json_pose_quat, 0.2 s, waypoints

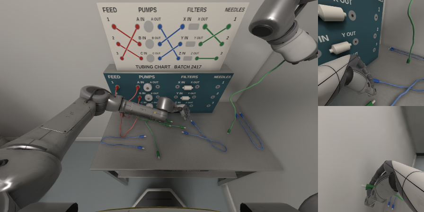R 558 -520 546, 61 -73 -32, -78 -47 -42, 3, tips 17 37 122, 19 63 124, 7 48 68, -11 46 60. L 580 -199 100, -32 -47 -82, -83 56 0, 0, tips 19 -46 119, 20 -56 120, 7 -49 69, -11 -46 62. Base. Head 0 46. Camera 137 -2 686, 69 0 -72, 0 -100 0
{"right": {"position": [0.558, -0.520, 0.546], "rotation": [0.119, 0.637, -0.502, 0.573], "gripper": 0.003, "thumb": [0.017, 0.037, 0.122], "index": [0.019, 0.063, 0.124], "middle": [0.007, 0.048, 0.068], "ring": [-0.011, 0.046, 0.060]}, "left": {"position": [0.580, -0.199, 0.100], "rotation": [0.264, 0.450, -0.842, 0.141], "gripper": 0.000, "thumb": [0.019, -0.046, 0.119], "index": [0.020, -0.056, 0.120], "middle": [0.007, -0.049, 0.069], "ring": [-0.011, -0.046, 0.062]}, "base": [0.000, 0.000, 0.000], "head": [0.001, 0.802]}

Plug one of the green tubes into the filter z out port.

{"right": {"gripper": 0.000, "thumb": [0.020, 0.049, 0.118], "index": [0.021, 0.050, 0.118], "ring": [-0.011, 0.046, 0.061]}, "left": {"position": [0.560, -0.209, 0.084], "rotation": [0.259, 0.480, -0.825, 0.149], "gripper": 0.001, "thumb": [0.017, -0.035, 0.121], "index": [0.020, -0.067, 0.122], "middle": [0.007, -0.048, 0.073], "ring": [-0.011, -0.044, 0.069]}}
